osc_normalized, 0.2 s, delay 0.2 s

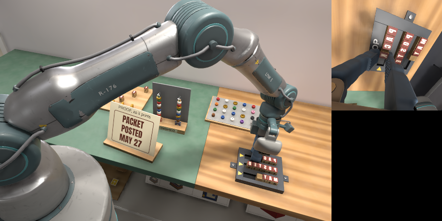R 275 -615 36, -16 5 -99, -94 29 17, 19. Base. Camera -249 -298 686, 76 0 -65, 2 -100 2

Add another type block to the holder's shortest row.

[-0.011, -0.011, -0.008, -0.021, -0.066, 0.000, 0.67, 0.000, 0.000, 0.000]
